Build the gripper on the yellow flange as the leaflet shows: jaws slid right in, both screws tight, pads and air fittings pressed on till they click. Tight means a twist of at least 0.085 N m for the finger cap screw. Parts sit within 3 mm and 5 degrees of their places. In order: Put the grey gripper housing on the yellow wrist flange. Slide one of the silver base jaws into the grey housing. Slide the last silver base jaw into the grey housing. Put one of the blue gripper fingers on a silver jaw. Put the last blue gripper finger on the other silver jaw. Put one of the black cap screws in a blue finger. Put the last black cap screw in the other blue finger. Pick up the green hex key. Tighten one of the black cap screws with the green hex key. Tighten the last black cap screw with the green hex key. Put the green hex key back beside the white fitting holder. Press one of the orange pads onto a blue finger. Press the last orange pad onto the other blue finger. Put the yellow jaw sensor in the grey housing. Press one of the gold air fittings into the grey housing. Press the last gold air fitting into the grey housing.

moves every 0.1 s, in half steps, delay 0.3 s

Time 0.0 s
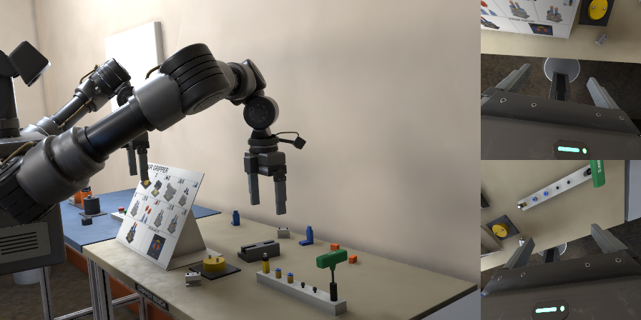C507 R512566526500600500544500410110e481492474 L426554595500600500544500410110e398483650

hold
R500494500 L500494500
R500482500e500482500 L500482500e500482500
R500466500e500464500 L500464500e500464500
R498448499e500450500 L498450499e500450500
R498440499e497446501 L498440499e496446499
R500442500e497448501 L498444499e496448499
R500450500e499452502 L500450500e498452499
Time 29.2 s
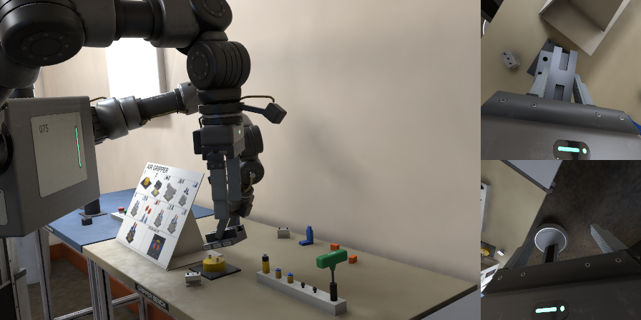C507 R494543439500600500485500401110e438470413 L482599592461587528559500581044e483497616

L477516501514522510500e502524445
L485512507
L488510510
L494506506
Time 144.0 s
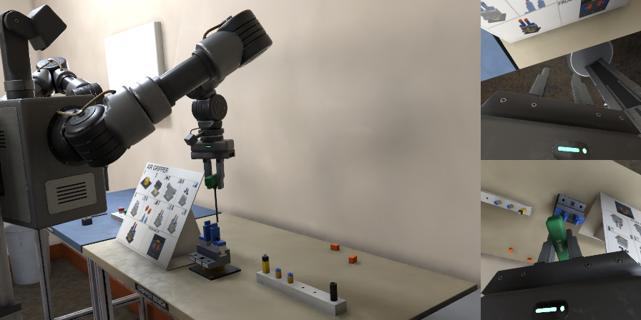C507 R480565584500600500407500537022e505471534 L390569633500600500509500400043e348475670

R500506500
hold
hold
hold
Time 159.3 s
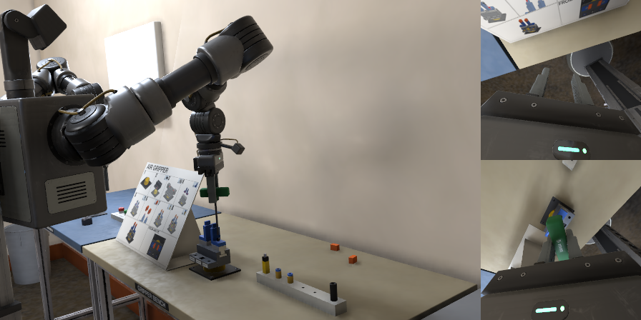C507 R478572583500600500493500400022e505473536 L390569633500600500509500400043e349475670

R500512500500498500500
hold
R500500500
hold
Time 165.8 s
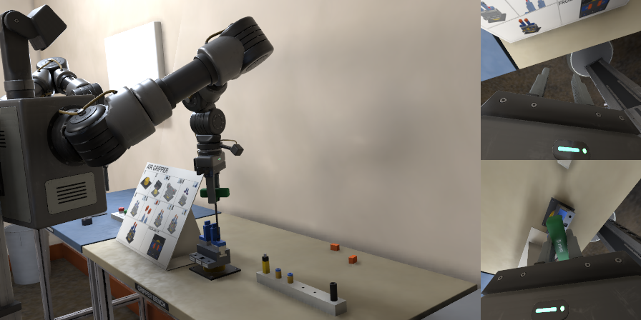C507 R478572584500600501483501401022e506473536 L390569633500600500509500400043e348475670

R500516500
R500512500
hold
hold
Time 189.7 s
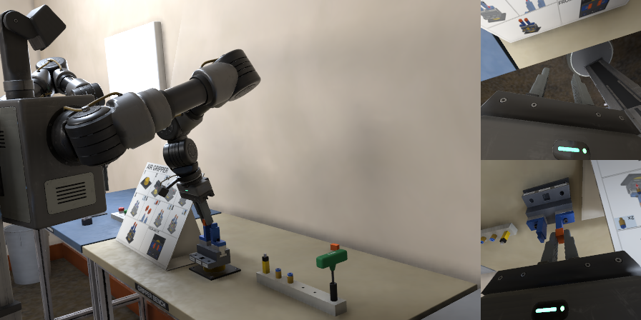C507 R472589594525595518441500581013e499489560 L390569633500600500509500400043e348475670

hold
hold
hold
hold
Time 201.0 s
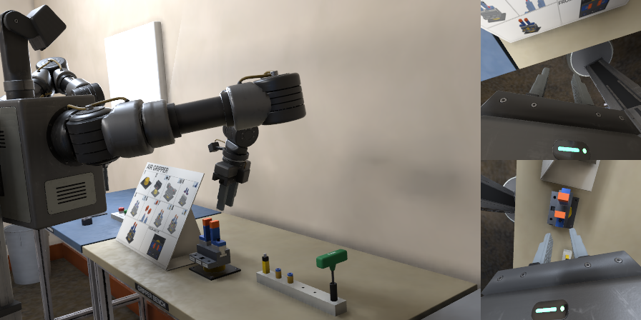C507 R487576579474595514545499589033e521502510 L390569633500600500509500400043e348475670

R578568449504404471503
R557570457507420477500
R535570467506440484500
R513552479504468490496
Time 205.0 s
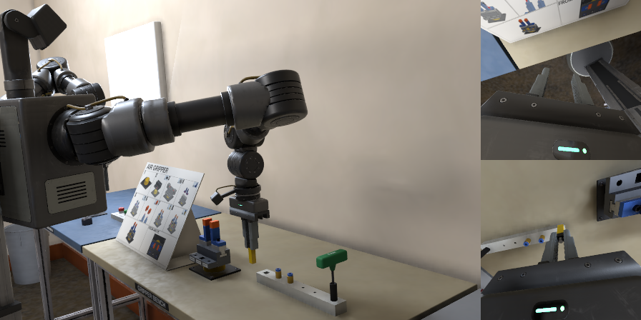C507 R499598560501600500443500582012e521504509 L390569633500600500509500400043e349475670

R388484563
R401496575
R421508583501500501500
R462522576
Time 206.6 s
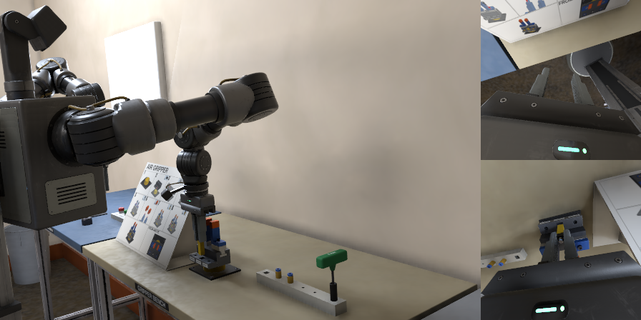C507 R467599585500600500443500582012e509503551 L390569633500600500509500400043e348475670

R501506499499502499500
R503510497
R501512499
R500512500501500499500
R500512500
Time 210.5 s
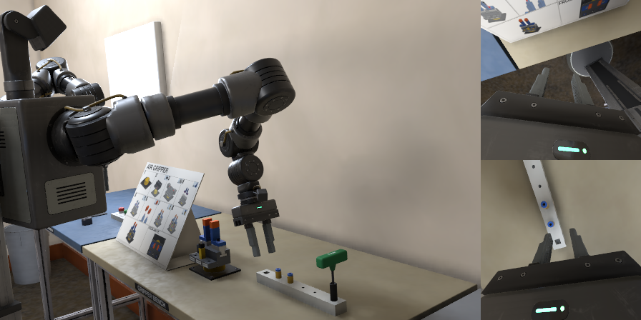C507 R512603553516595473416499446034e517497529 L390569633500600500509500400043e348475670

R502506494
R503504497
hold
hold
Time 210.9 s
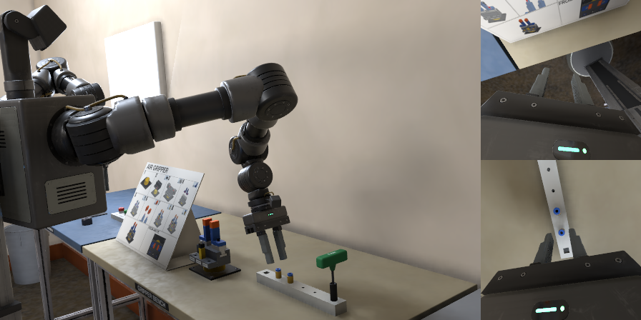C507 R517606552519595473419500442031e517500528 L390569633500600500509500400043e348475670

hold
hold
R500514500
R500528500
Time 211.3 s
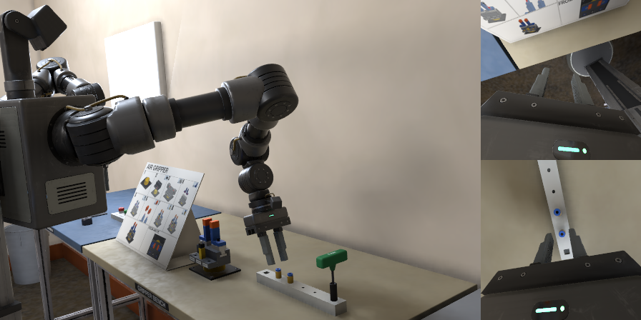C507 R517607552519595473419500442031e518501528 L390569633500600500509500400043e348475670

R500540500e504538504
R499540501e506546500
R499530501
R500518500500500500469
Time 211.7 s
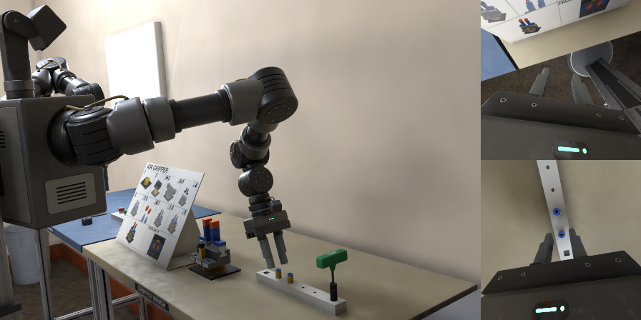C507 R517610552519595473419500442031e518502528 L390569633500600500509500400043e348475670

hold
R499502499
hold
hold
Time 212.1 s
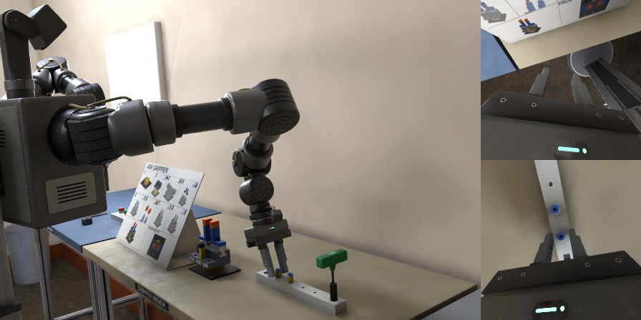C507 R517615552519595473419500442030e518509528 L390569633500600500509500400043e348475670

hold
R500498500
R500494500
R500486500
R500476500
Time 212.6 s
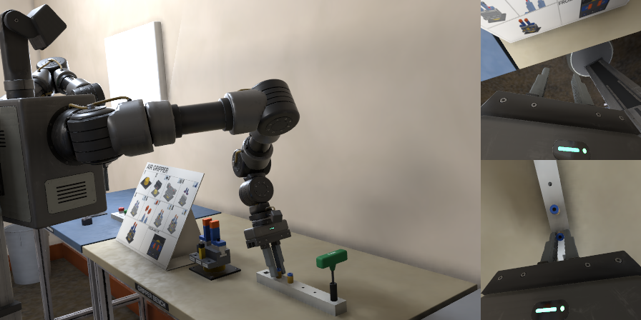C507 R517615552519595473419500442014e518509528 L390569633500600500509500400043e348475670

R497464500
R488444505500494500500
R470428513500486500500
R438426528500470500500
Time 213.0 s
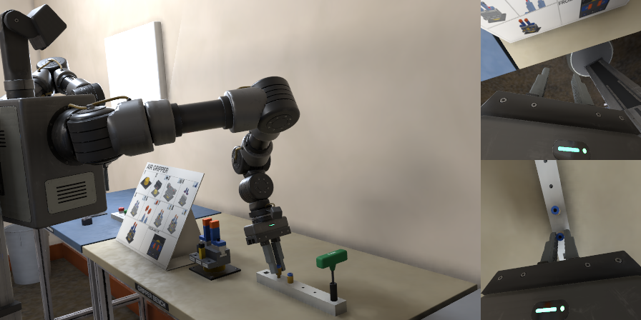C507 R517612552519595473419500442014e519507528 L390569633500600500509500400043e348475670

R408434541500456500500e467436564
R384452552499444499500e451438601
R374468554497438500500e439452620
R369480557499434501500e428474626
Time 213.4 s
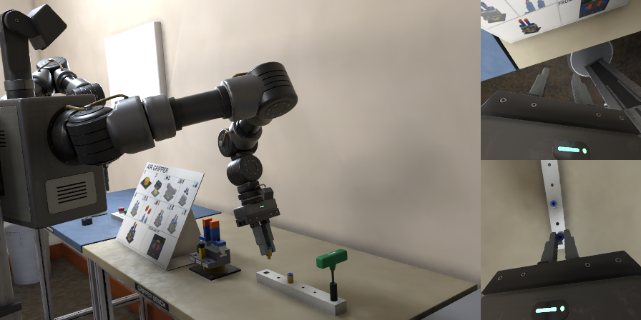C507 R510600555522595477427501432014e517499528 L390569633500600500509500400043e349475670

R369486560499430501500e418478628
R372490566499420501500e395470631
R380492570500412500500e390472619
R397492571500402500500e413486586
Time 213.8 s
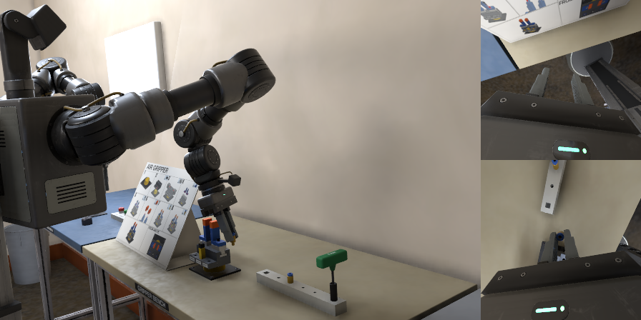C507 R486594566530594487460500408014e507490548 L390569633500600500509500400043e348474670

R418498569500396503500e449506548
R449518567499396501500
R470540564501402501500
R490558550501430501500
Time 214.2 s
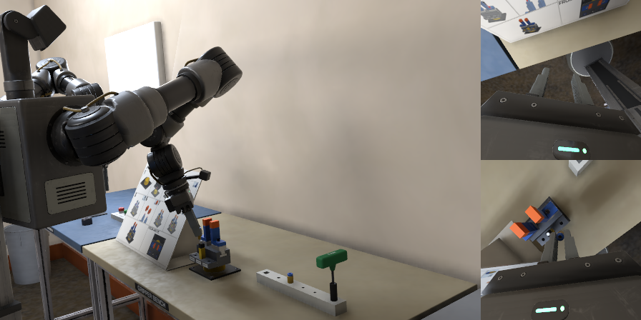C507 R465592579533594506518500402014e488486571 L389569633500600500509500400043e348475670

R505562537501462501500
R513550522500486500500
R515530513
R510514506
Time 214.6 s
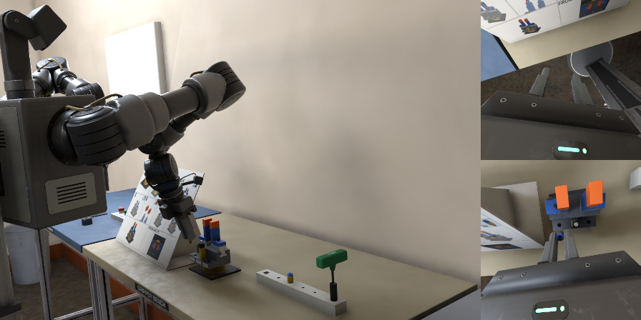C507 R459600590524595522568500426014e489495573 L390569633500600500509500400043e348475670

R509508502
hold
hold
R500500500
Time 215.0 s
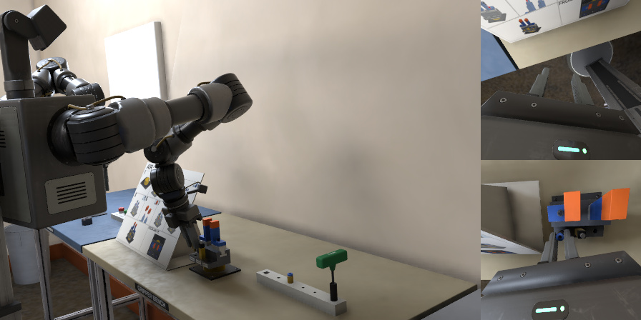C507 R461605592523595523570500429014e493502571 L390569633500600500509500400043e348475670

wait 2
R500502500
R499506501
R497510500501500501500
R497510500
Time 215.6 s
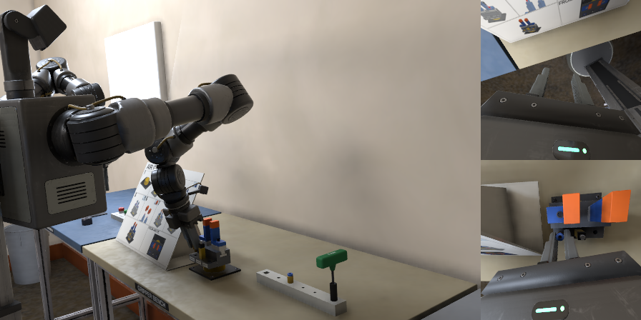C507 R462606592523595523570500429014e493503571 L390569633500600500509500400043e348475670

R499512499
R501512499
R501512499
R500510500
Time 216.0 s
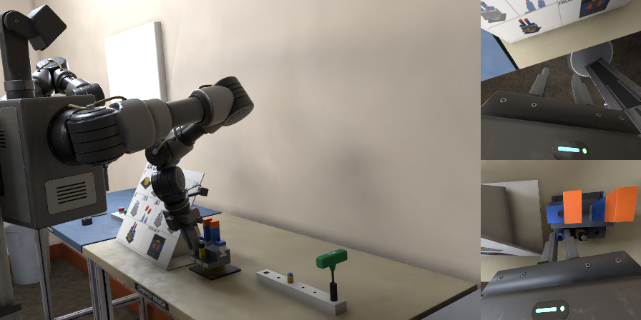C507 R461607593523595523570501429014e494505571 L390569633500600500509500400043e348475670

R500510500
R500512500
R500510500
hold
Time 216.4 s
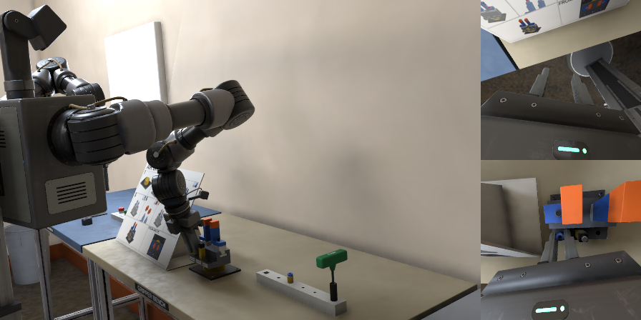C507 R462610592523595523570501429014e494507571 L390569633500600500509500400043e348475670

hold
hold
R500504500
R500502500499500501515
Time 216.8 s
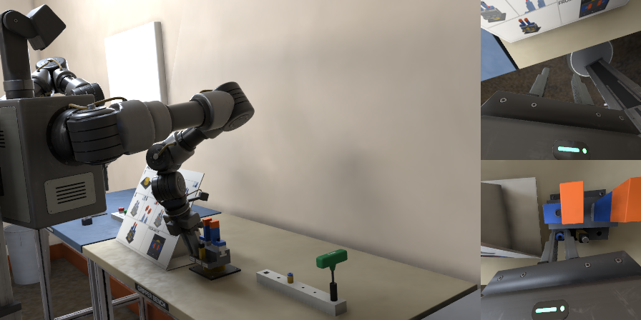C507 R462610592523594523570500429014e494508571 L390569633500600500509500400043e348475670

R500502500499500501508
hold
hold
hold
hold
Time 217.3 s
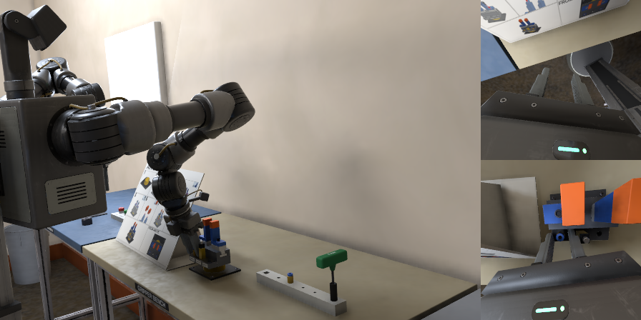C507 R462611592523595523570500429029e494508571 L390569633500600500509500400043e348475670

R500498500
R500494500
R500488500
R500480500e492474503
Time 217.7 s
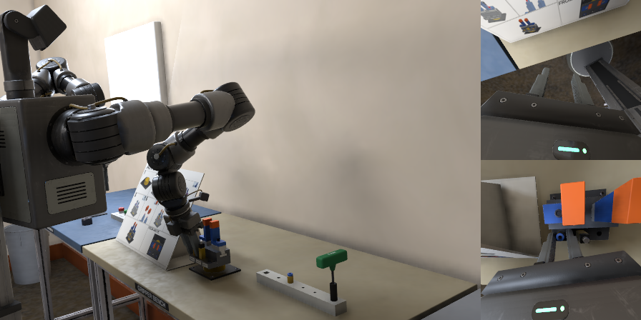C507 R461611592523595523570501429022e494508571 L390569633500600500509500400043e348475670

R499468499e489462504
R497444495500502500500e489442498
R498424485500508500504
R517420456500524500500
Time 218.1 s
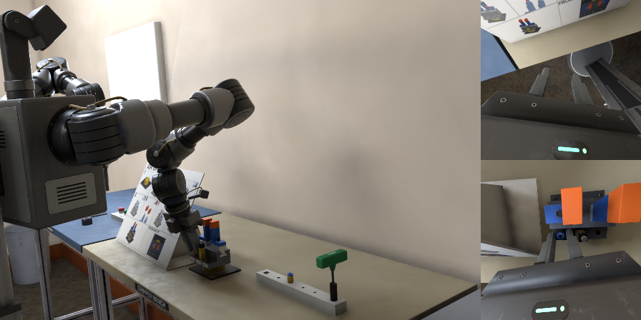C507 R462608592523595523570501429022e494506571 L390569633500600500509500400043e348475670

R541432427500542500503
R566460404500556500500
R583486397499566499500e544474438
R597506399499572499500e556492424
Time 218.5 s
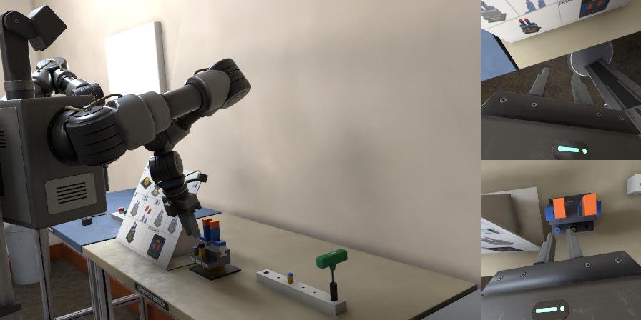C507 R463595588525595521563501422026e493493569 L390569633500600500509500400043e348475670

R605512409499574499503e568500405
R611516420500576500500e570510388
R616516426500578500504e564512380
R618522431500578500500
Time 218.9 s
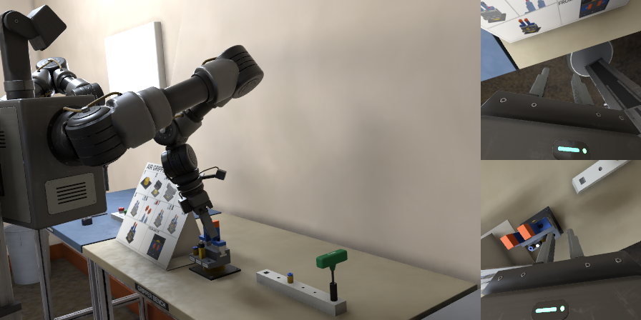C507 R479592569531595509525501403025e500487557 L390569633500600500509500400043e348475670

R617526435499576499500
R611534441499570499500
R606540447500562500500e533554409
R589542454500548500500
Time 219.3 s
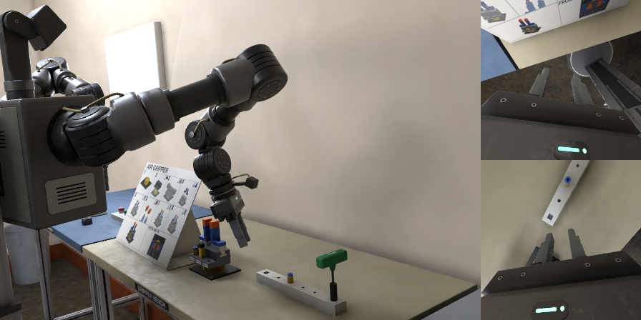C507 R500596555531595493475501403029e513489535 L390569633500600500509500400043e348475670

R570538463500534500505
R541530478
R521520489500506497500
R507510495500500497497
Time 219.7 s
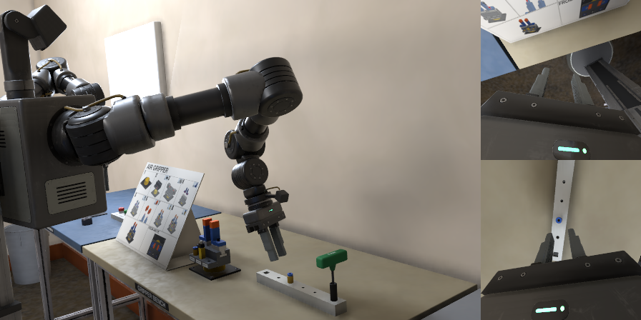C507 R519603545526595481440500420029e519498517 L390569633500600500509500400043e348475670

R503504497
R503502497500500500500
hold
hold
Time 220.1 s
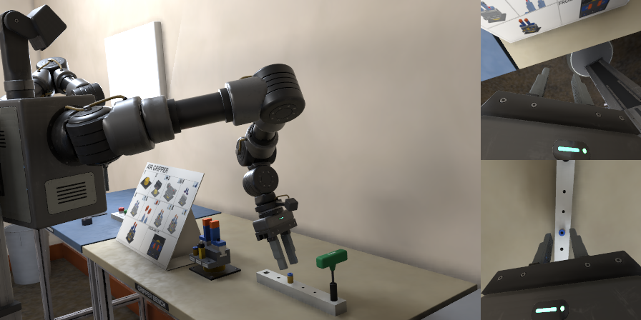C507 R524607543525595479436500423031e520501514 L390569633500600500509500400043e348475670

hold
hold
R499514499e504518493
R500528497e505536494
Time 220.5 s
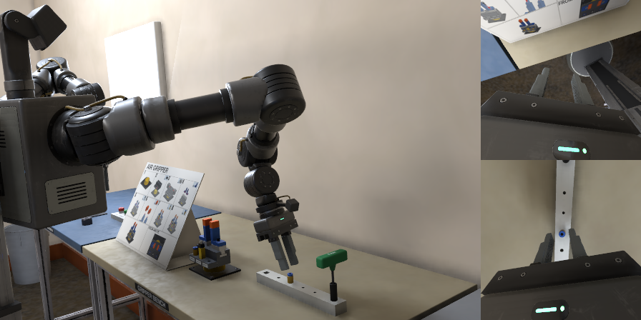C507 R524607543525595479436500423031e520502514 L390569633500600500509500400043e348475670

R500540497
R501540499
R500532500
R499518501500500500469
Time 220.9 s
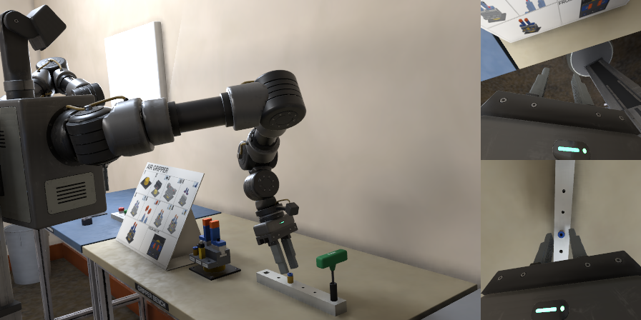C507 R524610542525595479436500423031e521505513 L390569633500600500509500400043e348475670

R499506501
hold
hold
hold
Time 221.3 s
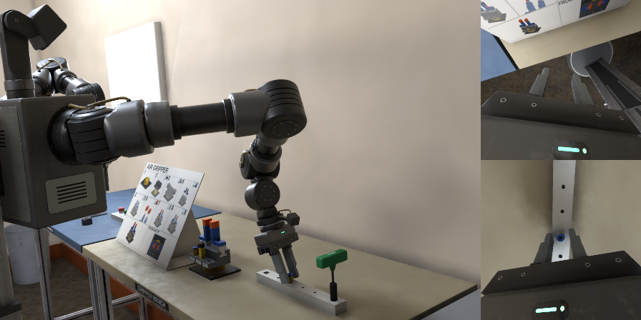C507 R524615543525595479436500423031e521510514 L390569633500600500509500400043e348475670

hold
R500498500
R500492500
R500486500
R500476500
R496466502500498500500
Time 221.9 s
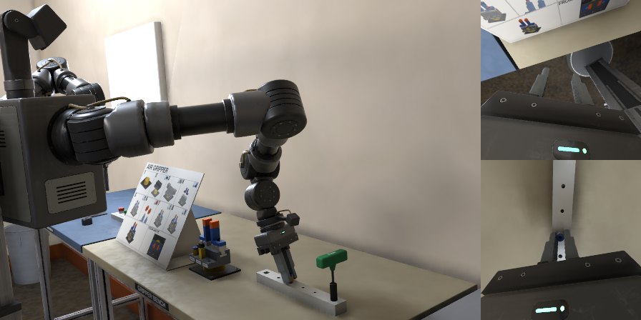C507 R524615542525595479436500423014e521510514 L390569633500600500509500400043e348475670

R481450510500490500500
R456440522500476500500
R422442543500458500500
R394454559500444500500
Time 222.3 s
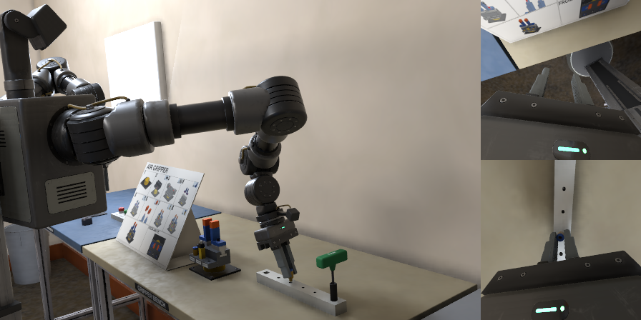C507 R524612543525595480437500423014e521507513 L390569633500600500509500400043e348475670

R377470570499434499500e470470621
R371480573499432499500e452460647
R368488573499430501500e434466658
R368494573499430501500e426482653
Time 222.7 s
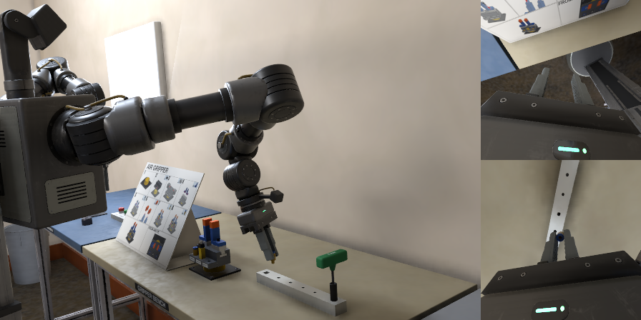C507 R511601549529595487457501410014e519501520 L390569633500600500509500400043e349475670

R371500576499428501500e409486651
R381510577500430500500e404496639
R418522566500442500500e436514590
R456534552501460501500e474534541
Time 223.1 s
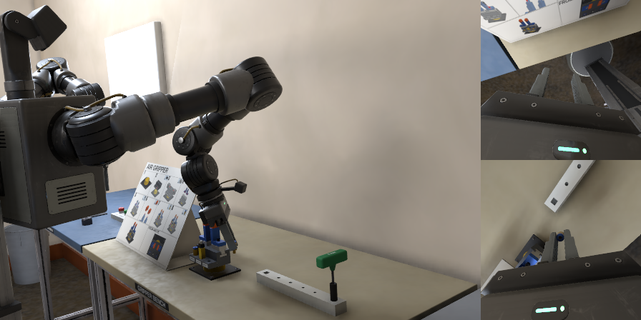C507 R487598563533594500501500400014e508495548 L390569633500600500509500400043e348475670

R492534530500478503500
R509526514
R513514503
R509508502
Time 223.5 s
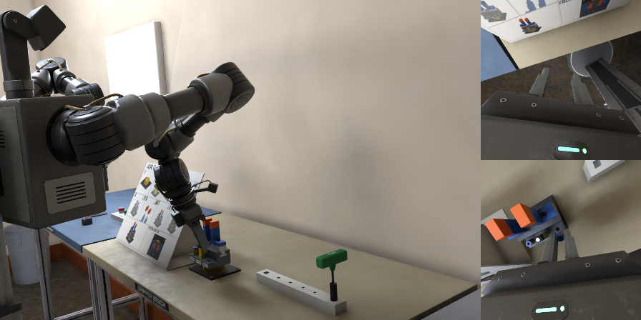C507 R470602576531594512538500408014e495497568 L389570633500600500509500400043e348475670

hold
hold
hold
hold
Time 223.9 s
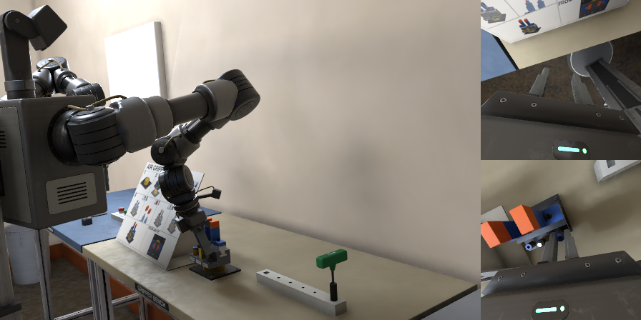C507 R472606578529595514542500409014e497501566 L390569633500600500509500400043e348475670

hold
hold
R500500500
R500504500
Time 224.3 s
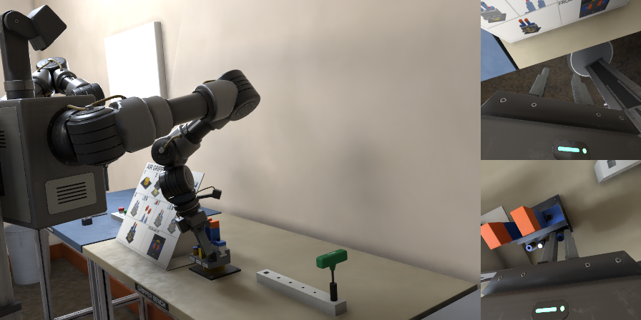C507 R472606578529595514542500409014e498501566 L390569633500600500509500400043e348475670

R500508497
R500510497500502500500
R500512497
R500512500
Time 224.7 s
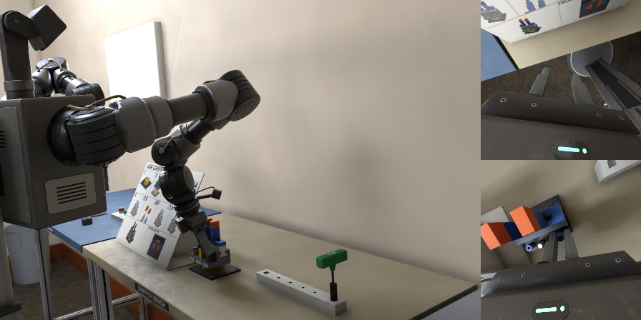C507 R472606578529595513542500409014e498501566 L390569633500600500509500400043e348475670

R499512499
R500512500
R500512500
R499512499
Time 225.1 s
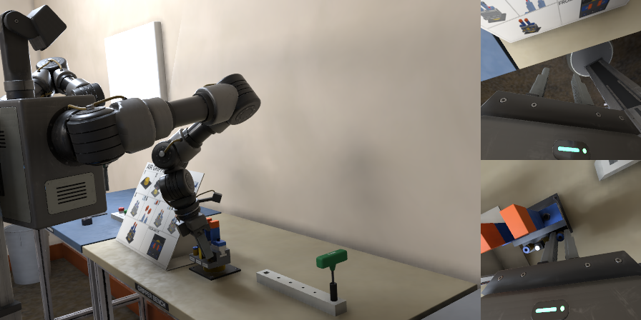C507 R472608578529595513541500409014e498503566 L390569633500600500509500400043e348475670

R499510499
hold
hold
hold
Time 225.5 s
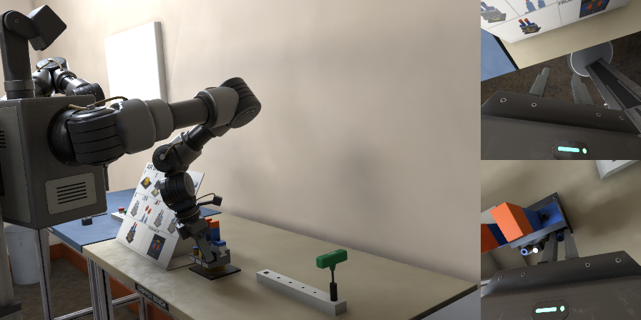C507 R472610578530595513541500409014e498506566 L390569633500600500509500400043e348475670

R499504499
R499502499499500501515
R499502499500500500508
hold
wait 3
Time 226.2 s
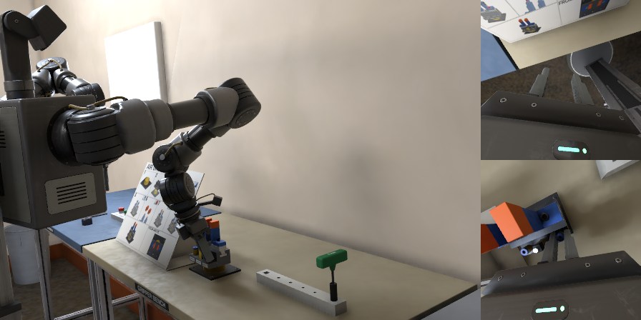C507 R472610578530595513541500409014e498506567 L390569633500600500509500400043e348475670

hold
hold
R500498500
R500494500
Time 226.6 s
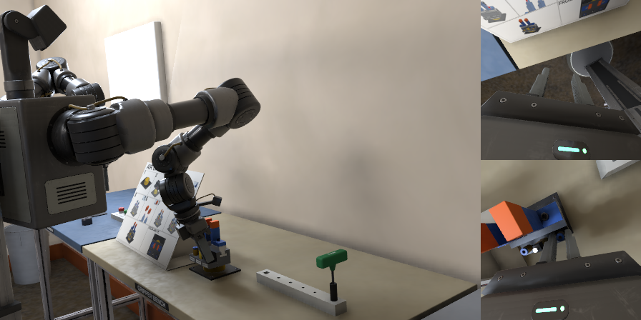C507 R472611578530594514541500409022e498506567 L390569633500600500509500400043e348475670

R500488500
R499478499
R500468497
R500450497
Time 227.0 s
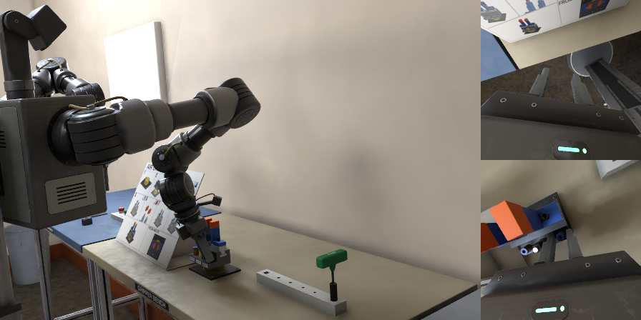C507 R472610578530594513541500409022e498506567 L390569633500600500509500400043e348475670

R504432490499500501506
R517420472499500504500
R530422451496500507515e530398415
R539444441495498509500e500364422
